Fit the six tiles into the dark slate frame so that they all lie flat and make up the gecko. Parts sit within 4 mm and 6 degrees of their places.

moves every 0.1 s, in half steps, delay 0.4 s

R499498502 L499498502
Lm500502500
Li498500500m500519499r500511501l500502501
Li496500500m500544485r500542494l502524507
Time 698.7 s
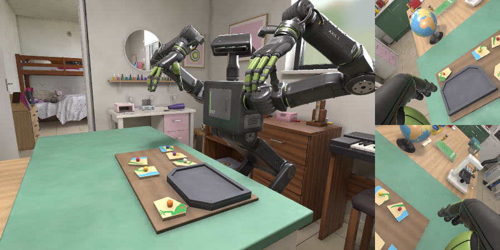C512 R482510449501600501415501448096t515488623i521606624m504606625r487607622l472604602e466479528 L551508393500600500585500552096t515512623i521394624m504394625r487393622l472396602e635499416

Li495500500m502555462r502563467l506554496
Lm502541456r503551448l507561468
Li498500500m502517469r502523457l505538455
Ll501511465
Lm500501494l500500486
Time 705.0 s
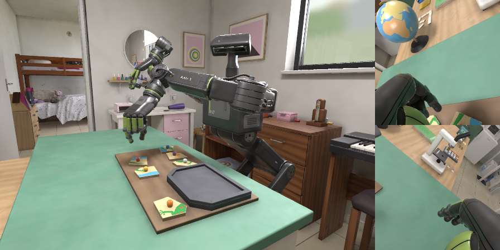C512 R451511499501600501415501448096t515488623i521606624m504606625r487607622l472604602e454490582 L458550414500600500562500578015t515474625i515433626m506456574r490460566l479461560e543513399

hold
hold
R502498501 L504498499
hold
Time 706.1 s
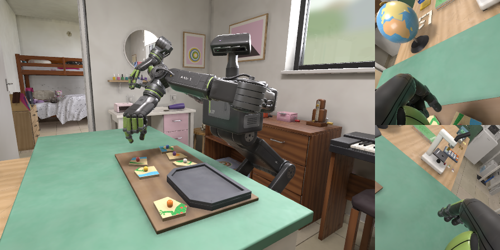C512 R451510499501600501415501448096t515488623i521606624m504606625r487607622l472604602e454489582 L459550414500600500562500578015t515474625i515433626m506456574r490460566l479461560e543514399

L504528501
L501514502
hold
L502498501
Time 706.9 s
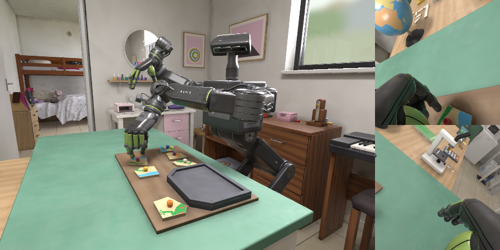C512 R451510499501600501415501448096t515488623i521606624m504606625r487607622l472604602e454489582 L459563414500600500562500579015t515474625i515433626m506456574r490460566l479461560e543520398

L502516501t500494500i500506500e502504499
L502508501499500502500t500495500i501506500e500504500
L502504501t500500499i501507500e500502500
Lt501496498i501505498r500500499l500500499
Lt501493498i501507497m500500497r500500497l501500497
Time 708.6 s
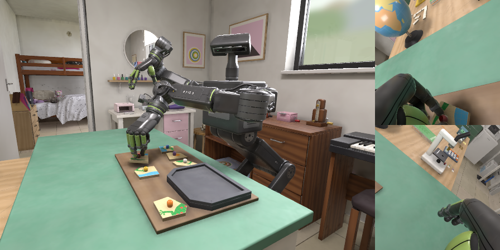C512 R451511499501600501415501448096t515488623i521606624m504606625r487607622l472604602e454489582 L463561411500600499568501573002t515465624i516442626m506456567r490459560l478460554e552519394

L593496427499556502500
L593498427500558500500
L593498427500558500500
L593496427500556500500
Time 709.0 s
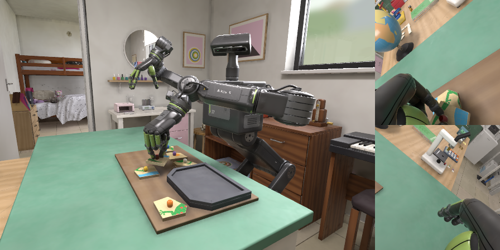C512 R451510499501600501415501448096t515488623i521606624m504606625r487607622l472604602e454490582 L483559396500600499591500542002t515465624i516442626m506456567r490459559l478460554e583520389

L593496427500558500500
L588498432499556502500
L569504448498544501500
L543510468498528499500
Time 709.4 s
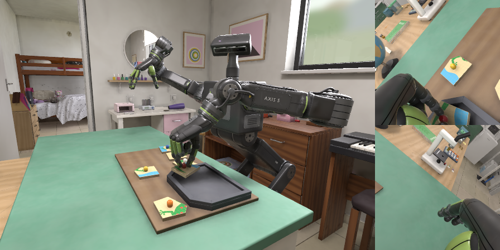C512 R451510499501600501415501448096t515488623i521606624m504606625r487607622l472604602e454490582 L504559379499600500600501501002t515465624i516442626m506456567r490459559l478460554e603522392

L520506487501516498500
hold
L499498502498500499500
hold
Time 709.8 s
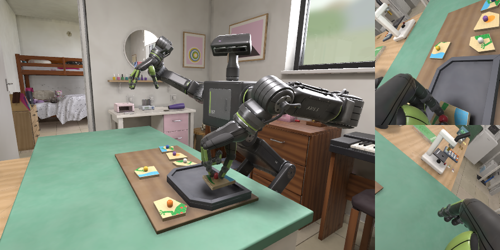C512 R451510499501600501415501448096t515488623i521606624m504606625r487607622l472604602e454490582 L521560365498600500594502466002t515465624i516442626m506456567r490459559l478460554e606523393

hold
L501498504499500496500
L500500506498500493500
L500500506499500496500
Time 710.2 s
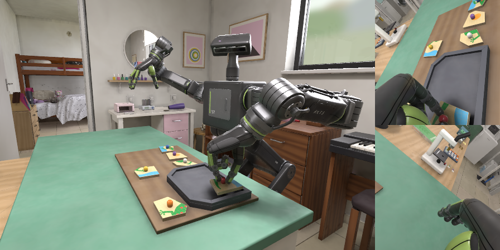C512 R451510499501600501415501448096t515488623i521606624m504606625r487607622l472604602e454490582 L522561364499600500592501462002t515465624i516442626m506456567r490459559l478460554e605523393

L499502504
L499506502
L501506502
L501504502
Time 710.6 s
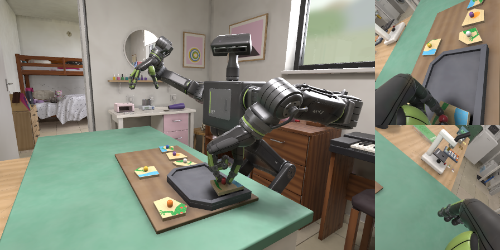C512 R451510499501600501415501448096t515488623i521606624m504606625r487607622l472604602e454490582 L522562365502600499593498462002t515465624i516442626m506456567r490459559l478460554e605523393

L504504501
L504502501
L504500501
L504498501
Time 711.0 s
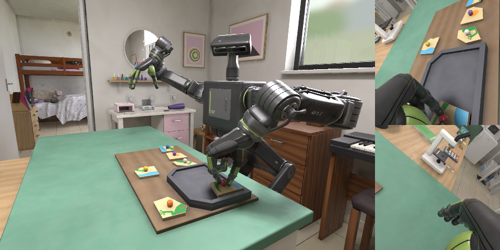C512 R451510499501600501415501448096t515488623i521606624m504606625r487607622l472604602e454490582 L523563365502600499592498462002t515465624i516442626m506456567r490459559l478460554e605523393

hold
L502498501
hold
Lt501496499i501506498r500499499
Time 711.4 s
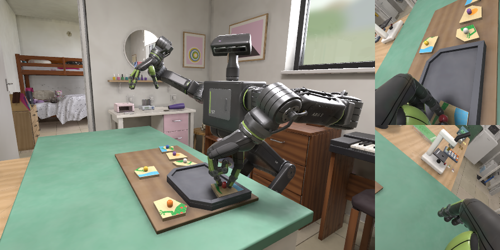C512 R451510499501600501415501448096t515488623i521606624m504606625r487607622l472604602e454490582 L523564365502600499592498462001t515465624i516441626m506456567r490459559l478460554e606523393

Lt500499500i500502500r500499500
L499498502t500501500i500499500r500501500
Lt500503500i500497500r500501500
L499496502t500505500i500495500
L499492502t500509500i499491499m500500502r500500502l500500502
L499488504t500507500m500499504r500500504l500501504
L498478508500502500500i499496499
L494470515500504500500i499500500m500499503r500499503l501501503
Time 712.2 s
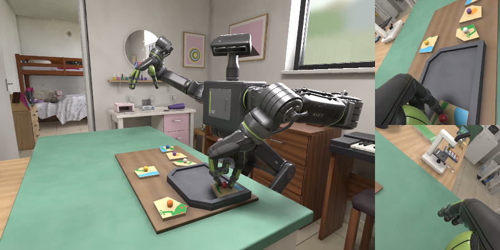C512 R451510499501600501415501448096t515488623i521606624m504606625r487607622l472604602e454490582 L523564364502600499593498462006t515467624i516438626m506456567r490460559l478460554e605523393

L482470539500514500500i500501500m500500502r500500502l501500502
L468476566498524499500m500500502r500500502e483492495
L456484590500530500500i500501500e475494492
L449492600500534500500m500500502r500500501e466498489
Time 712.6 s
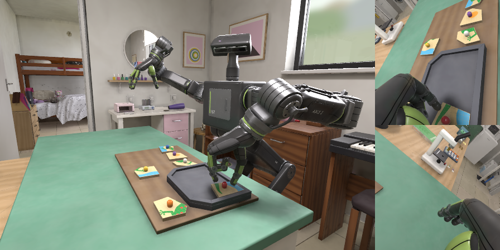C512 R451510499501600501415501448096t515488623i521606624m504606625r487607622l472604602e454490582 L523560366502600500592498461016t515474624i515431625m506455571r490459563l478461558e605523393

L448500604500536500500e455502488
L449498602502536501500m500501501e449502489
L449498602502534501500m500501501e441502489
L448498604500534500500e434502491
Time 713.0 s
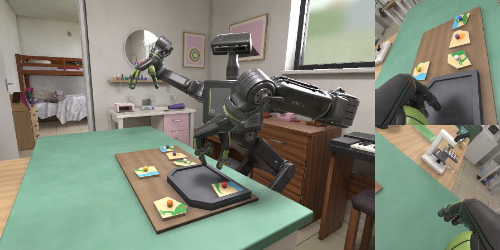C512 R451511499501600501415501448096t515488623i521606624m504606625r487607622l472604602e454489582 L513557384502600499581498442016t515474624i515432625m506455573r490459565l479461559e599522391

L448496604500536500500e427500493
L449498600502536501500e422500498
L453510593502532501500e425504503
L460520581502528501500e430506507
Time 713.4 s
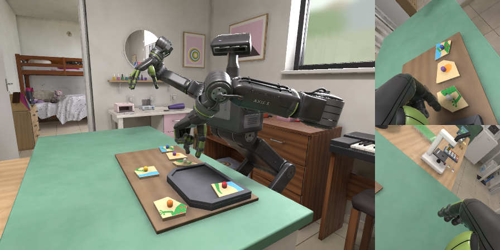C512 R451510499501600501415501448096t515488623i521606624m504606625r487607622l472604602e454490582 L501557406501600499562498422015t515474624i515432625m507456574r490459566l479461559e586522389

L476526552500518500500e459514506
L490524522e485510502
L498512508501502502500e496504501
Le500502500
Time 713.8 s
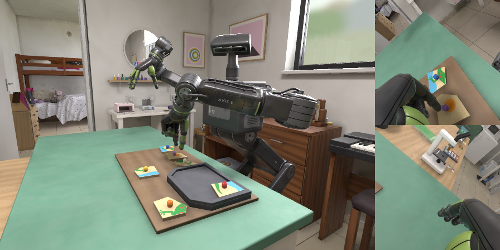C512 R451511499501600501415501448096t515488623i521606624m504606625r487607622l472604602e454490582 L491560427502600499541499409015t515474624i515432625m507457574r490459566l479461559e569522390

hold
L502498501
L502500501t500495500i500505500
L500512500
